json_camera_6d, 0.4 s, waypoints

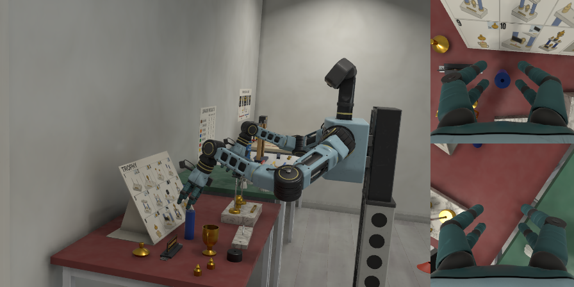R 64 123 2158, -46 89 2, -31 -18 93, 60, tips 19 -38 131, 19 38 131, -19 38 131, -19 -39 131. L -104 211 1628, -45 86 22, 24 -12 96, 49, tips 19 32 131, 19 -32 131, -19 -32 131, -19 32 131. Base. Camera 587, 6 -99 -14
{"right": {"position": [0.064, 0.123, 2.158], "rotation": [-0.833, -0.423, -0.356, -0.306, -0.184, 0.934], "gripper": 0.060, "thumb": [0.019, -0.038, 0.131], "index": [0.019, 0.038, 0.131], "middle": [-0.019, 0.038, 0.131], "ring": [-0.019, -0.039, 0.131]}, "left": {"position": [-0.104, 0.211, 1.628], "rotation": [-0.858, -0.490, 0.153, 0.242, -0.123, 0.963], "gripper": 0.049, "thumb": [0.019, 0.032, 0.131], "index": [0.019, -0.032, 0.131], "middle": [-0.019, -0.032, 0.131], "ring": [-0.019, 0.032, 0.131]}, "base": [0.000, 0.000, 0.000]}

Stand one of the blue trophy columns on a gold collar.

{"right": {"position": [0.064, 0.123, 2.159], "rotation": [-0.833, -0.424, -0.356, -0.306, -0.184, 0.934], "gripper": 0.060, "thumb": [0.019, -0.038, 0.131], "index": [0.019, 0.038, 0.131], "middle": [-0.019, 0.038, 0.131], "ring": [-0.019, -0.038, 0.131]}, "left": {"position": [-0.105, 0.246, 1.633], "rotation": [-0.859, -0.489, 0.153, 0.242, -0.123, 0.962], "gripper": 0.049, "thumb": [0.019, 0.032, 0.131], "index": [0.019, -0.032, 0.131], "middle": [-0.019, -0.032, 0.131], "ring": [-0.019, 0.033, 0.131]}, "base": [0.000, 0.000, 0.000]}
